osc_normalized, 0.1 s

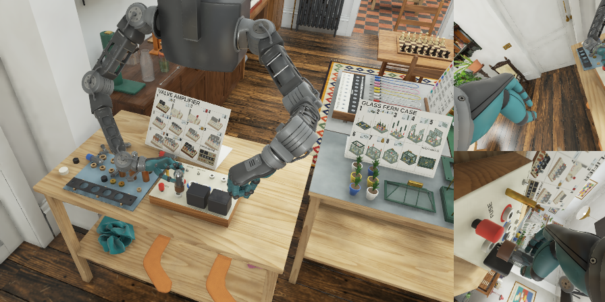R 359 26 973, 27 94 -20, -96 27 -2, 33, tips 15 23 124, 23 70 125, 6 70 125, -10 43 56. L 652 371 1289, 2 -5 -100, -49 87 -5, 4, tips 15 -33 124, 16 -61 125, 7 -43 74, -10 -40 66. Base. Camera 1247 519 1936, -74 -24 -63, -33 94 3

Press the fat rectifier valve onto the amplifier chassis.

[0.000, 0.000, 0.000, 0.000, 0.000, 0.000, 0.63, 0.000, 0.000, 0.000, 0.000, 0.000, 0.000, 0.000, 0.000, 0.000, 0.000, 0.000, 0.000, 0.000, 0.000, 0.000, 0.000, 0.000, 0.000, 0.90, 0.000, 0.000, 0.000, 0.000, 0.000, 0.000, 0.000, 0.000, 0.000, 0.000, 0.000, 0.000, 0.000, 0.000, 0.000]
